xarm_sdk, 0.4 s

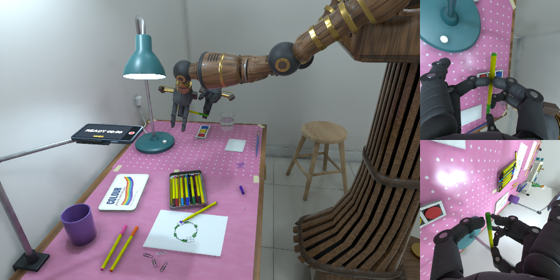R 636 -14 129, 19 81 -55, -19 58 79, 15, tips 0 -17 129, 23 102 129, 0 15 131, -23 102 129. L 723 -12 146, 21 -49 -85, -8 -87 49, 2, tips 0 13 130, 23 -77 145, 0 -7 130, -23 -89 140. Camera 386 1080 625, 18 -86 -48, -98 -19 -4
right.set_servo_cartesian([636.4, -14.4, 128.6, 124.8, 15.5, 177.5])
right.set_gripper_position(98)
right.move_thumb(0.0, -17.4, 128.9)
right.move_index(23.0, 102.3, 129.1)
right.move_middle(0.0, 14.9, 130.6)
right.move_ring(-23.0, 102.3, 129.1)
left.set_servo_cartesian([723.1, -12.2, 145.6, 150.1, -12.8, 2.3])
left.set_gripper_position(15)
left.move_thumb(0.0, 12.9, 129.6)
left.move_index(23.0, -77.2, 145.3)
left.move_middle(0.0, -7.0, 130.0)
left.move_ring(-23.0, -88.7, 140.2)

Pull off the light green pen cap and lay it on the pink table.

right.set_servo_cartesian([635.7, -14.4, 128.2, 124.8, 15.5, 177.5])
right.set_gripper_position(14)
right.move_thumb(0.0, -12.0, 129.0)
right.move_index(23.0, 102.2, 128.6)
right.move_middle(0.0, 7.1, 130.6)
right.move_ring(-23.0, 102.2, 128.6)
left.set_servo_cartesian([723.1, -12.2, 145.7, 150.1, -12.8, 2.3])
left.set_gripper_position(0)
left.move_thumb(0.0, 8.0, 126.2)
left.move_index(23.0, -77.8, 145.3)
left.move_middle(0.0, 1.4, 124.9)
left.move_ring(-23.0, -88.8, 139.5)
